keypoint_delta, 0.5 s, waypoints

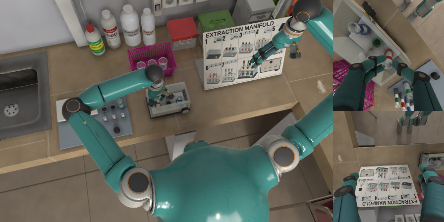R 389 770 538, -1 100 0, -97 -1 -23, 126, tips 0 -75 146, 12 74 147, -12 74 147. L -34 1037 502, 3 100 4, -57 5 -82, 12, tips 0 15 145, 12 -13 146, -12 -15 147. Base. Camera 1156, 0 92 40, 100 -1 0

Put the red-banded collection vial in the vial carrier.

R500500500 L500522500507500511493501490t500493497i500504499m500505498 B500500500
